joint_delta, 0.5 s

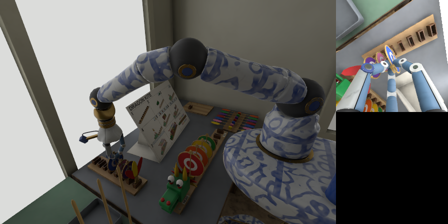R joints -40 63 -30 64 30 59 68, 604 249 117, 1 -1 -100, 51 -86 1, 2, tips 0 -8 146, 10 5 146, -6 2 146. Torso joints 574. Base. Camera 114 580 592, 50 -73 -46, -84 -54 -4

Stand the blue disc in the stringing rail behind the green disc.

R495461488505489533518499t500506497i489494494m510498495
